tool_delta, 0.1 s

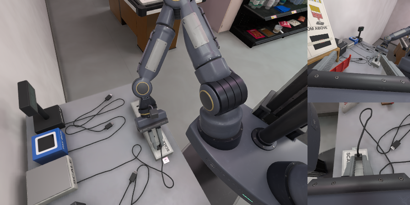R 48 595 223, 30 70 -65, -91 -1 -42, 17. L 190 367 -159, -78 16 60, 58 -17 80, 110. Base. Camera 649, 4 82 57, 100 -5 0

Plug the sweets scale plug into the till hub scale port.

R495500505500499500484 L500500500 B500500500
